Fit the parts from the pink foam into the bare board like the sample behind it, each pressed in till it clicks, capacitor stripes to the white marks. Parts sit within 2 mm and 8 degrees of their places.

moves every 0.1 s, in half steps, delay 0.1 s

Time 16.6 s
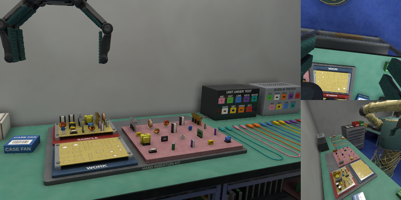C514 R468511343501600500402501482112e580461387

hold
B500500505
B500500516
B500500532
R496500498 B500500546
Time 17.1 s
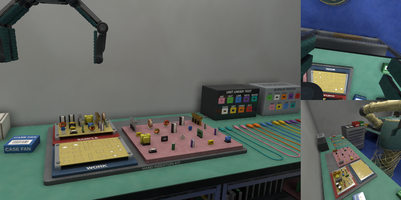C514 R465511340501600500402501479112e577461387

R497500496 B500500558
R497500496 B500500565
B500500569
B500500568
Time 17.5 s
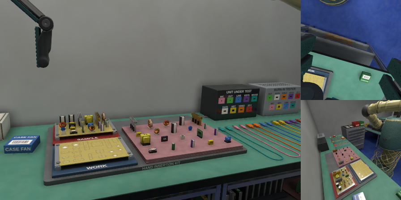C514 R450511315501600501409501459112e548461384

B500500562
B500500554
B500500542
R501500501 B500500527
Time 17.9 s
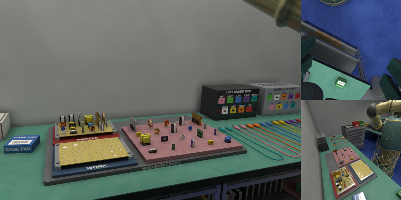C514 R442511294501600501417501445112e527461378

B500500511
R504498504
R503498503
R500500500
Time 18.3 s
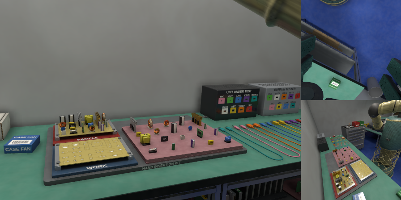C514 R442511292501600501418501443112e525461378

hold
hold
hold
R506500513500512500460
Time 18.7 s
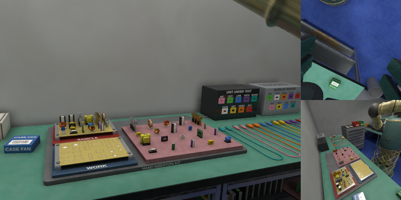C514 R442511292501600501418501443112e525461378

R514502531500526500460
R529510560500534500460
R543522585500540500467
R552532606499542501500
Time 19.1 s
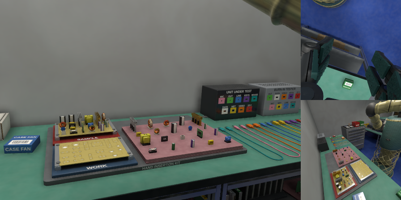C514 R447514304500600501406501465059e535459386

R556538617500542500500
R558540619500542500500
R557538618500542500500
R557536618499542499500
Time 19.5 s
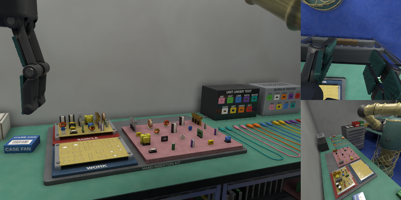C514 R460522330499600500400499497059e556462403

R558538620500542497500
R557540618501542499500
R556540617500542500500
R557538618500542500500
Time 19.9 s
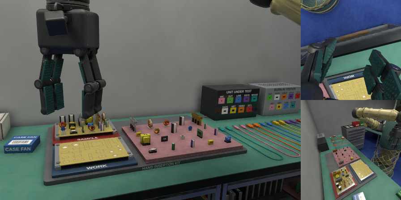C514 R472531356500600500404500529059e578467414

R558538620501542499500
R557538618501542499500
R556538617501542499500e591532526
R557538618500542500500
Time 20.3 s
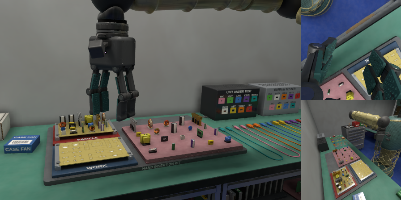C514 R485540382500600500418500558059e599473421

R555538619500542500500
R555538619501542499500
R554538615501542499500
R552538606501542499500
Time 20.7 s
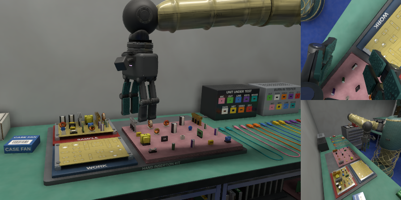C514 R497548408500600499441501581059e617479424

R547538595501540499500e553530506
R531538568501536499500
R517538541503528500500
R506532516503516500500
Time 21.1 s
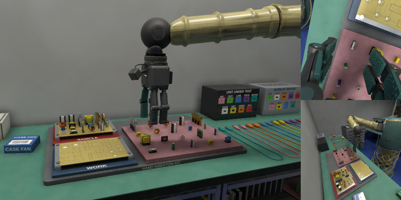C514 R505557425500600499465500594059e625485425

R500526503
R499514499
R499504499
hold
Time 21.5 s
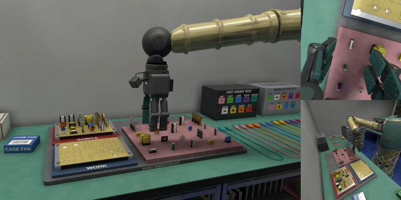C514 R506561425500600500467500594059e625486425

hold
R499500499
hold
R497500497
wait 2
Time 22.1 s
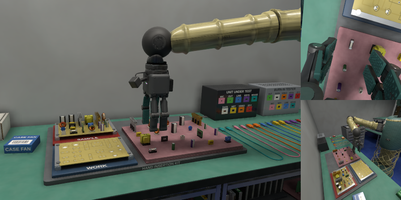C514 R505561425500600500467500594059e625486425

hold
R500530500500498500475
R499562501
R497574503499498499500
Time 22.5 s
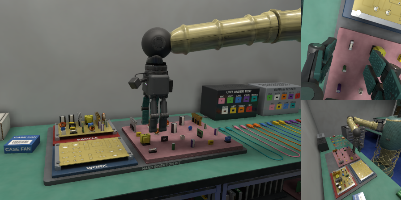C514 R505565425500600500466500594053e624489426

R499568501499496499484
R500552500
R500534500
R499518499
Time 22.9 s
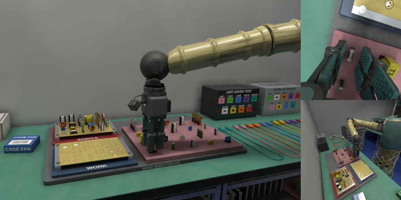C514 R505579425501600500465501594027e622493428

hold
hold
R501498499500500500491
hold
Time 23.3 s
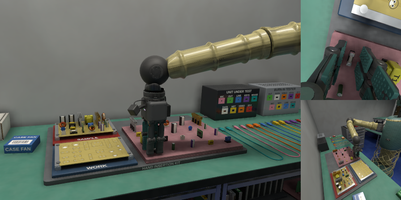C514 R505580425501600500465501594027e622493428

R500500500
hold
R500500500501500499482
hold
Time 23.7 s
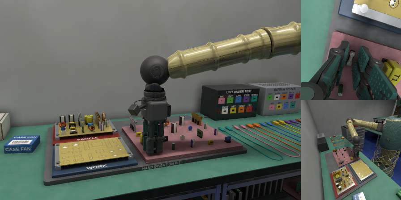C514 R505580425501600500465501594015e622493428

hold
hold
hold
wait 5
R500476500e507498499
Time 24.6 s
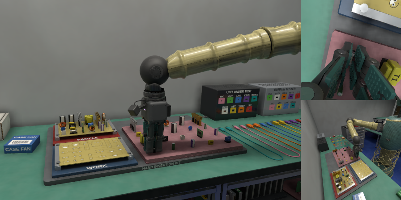C514 R505580425501600500465500594008e621493428

R499452499
R485448492
R468460485500500500500
R438480475
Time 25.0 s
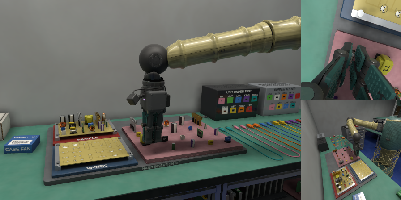C514 R502571424501600500465500593008e620490427

R411492467
R391498458
R378500453e380500494
R375500450
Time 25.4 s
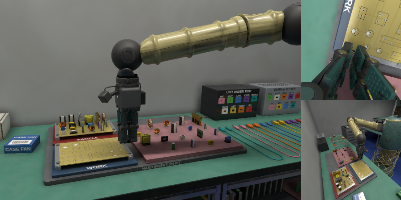C514 R483570417502600500465501594008e603487427

R381502453
R400500460
R423500467
R454500482
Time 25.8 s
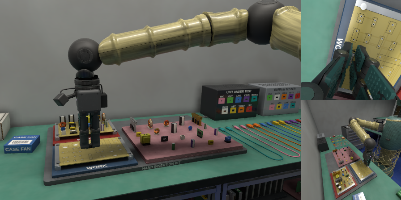C514 R457570406502600500465501594008e574488422

R479502492
R494508500
R500516500
R500512500
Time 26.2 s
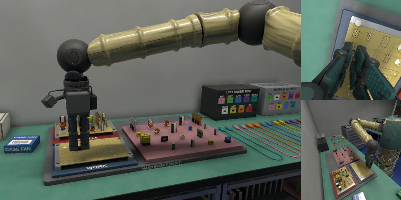C514 R455572405501600500465500594008e571489421

hold
hold
R497514497
R496524496
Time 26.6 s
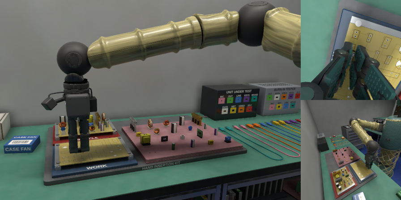C514 R454573405501600500465500594008e571490421

R497520497
R499508499
R501506499
R501512499
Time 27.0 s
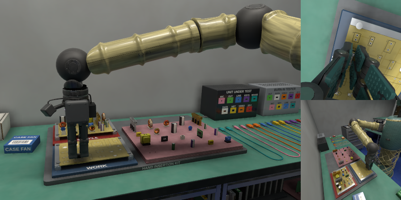C514 R454576405501600500465500594008e570491422

R500514500
R501514499
R501512499
hold
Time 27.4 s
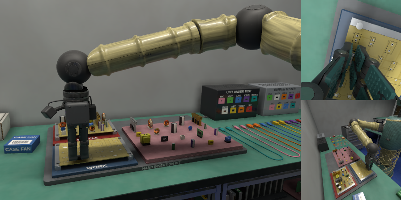C514 R454578405500600501465500594008e570492422

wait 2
R500504500
R500500500500500500510
R501500499500500500506
hold
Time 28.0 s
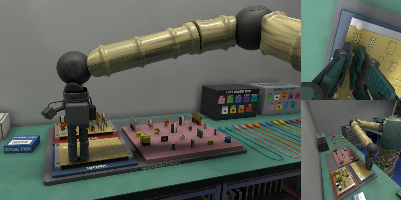C514 R454578405501600500465500594014e570492422

R500498500
R497494500
R499476499
R503460500
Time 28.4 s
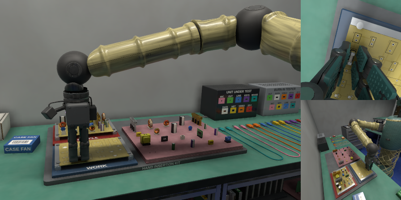C514 R454577405501600500465500594014e570491421

R514460506
R529472517
R555486537
R579496553500500500540
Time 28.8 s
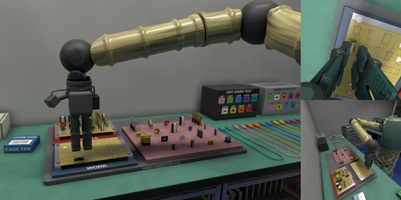C514 R458570408501600500465500593014e578487423

R597500561500500500540e601510523
R604500565499500499540
R609500569499500499526
R609498569
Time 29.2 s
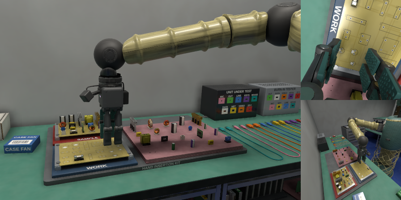C514 R480570422501600500465500593059e601489427

R608498567
R608500570
R607500568e604518496
R607500568e601524493
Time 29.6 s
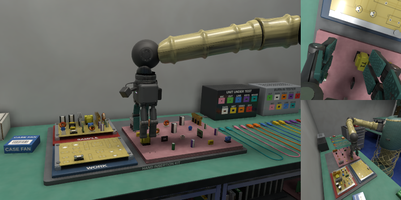C514 R504569437500600500464500593059e625492427

R601500563e591518488
R589500555
R560500537501502499500
R535500525
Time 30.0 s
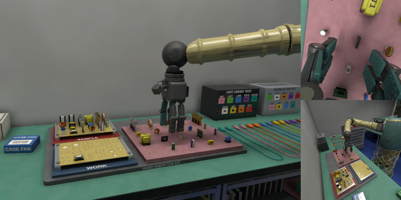C514 R525570450500600500465500594059e642495424

R515508511
R504516502
R499512499
hold
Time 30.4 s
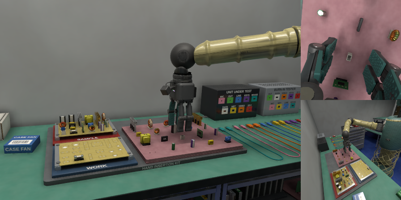C514 R528572452501600500465500594059e644496424

hold
hold
R500518500500500500475
R501536501500500500468
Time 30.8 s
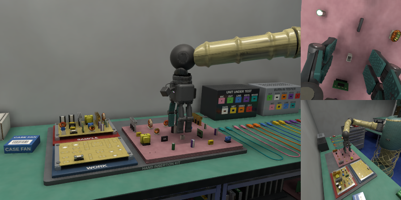C514 R528573452501600500465500594058e644496424

R501540501
R500532500
R497516497
hold
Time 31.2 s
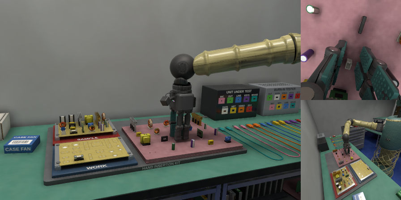C514 R528580453501600500465500594027e643499425

R499498499
R500500500500500500491
hold
hold
hold
